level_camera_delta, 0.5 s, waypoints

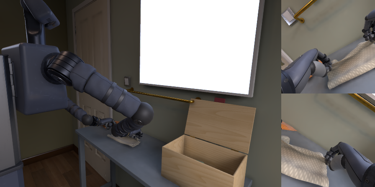R -29 458 1024, 23 85 46, 58 -51 64, 0, tips 15 45 122, 21 59 126, 4 57 124, -13 53 122, -27 54 109. L -191 455 1136, 45 85 27, -58 51 -64, 0, tips 17 -44 122, 22 -58 125, 4 -58 125, -13 -53 121, -27 -55 109. Camera 506, 0 15 99, 100 -1 0

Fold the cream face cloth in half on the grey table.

R489517489492500507500t501512495i499489496m500497499r500501500l500500500 L488518488492500507500t500486494i499511496m500505498r500500500l500500500
